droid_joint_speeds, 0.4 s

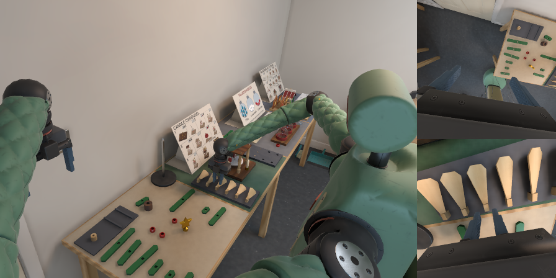R joints 83 67 -113 107 -100 61 -49, 667 -442 75, 0 5 -100, -100 -2 0, 26. L joints 110 59 -92 103 104 -103 46, 741 363 574, 0 0 -100, 0 -100 0, 110. Torso joints 770. Base. Camera 129 680 1051, 41 -76 -50, -86 -51 6

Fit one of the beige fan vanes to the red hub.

[-0.06, -0.03, 0.00, -0.05, -0.02, -0.06, -0.03, 0.76, 0.00, 0.00, 0.00, 0.00, 0.00, 0.00, 0.00, 0.00, 0.000, 0.000, 0.000, 0.000]
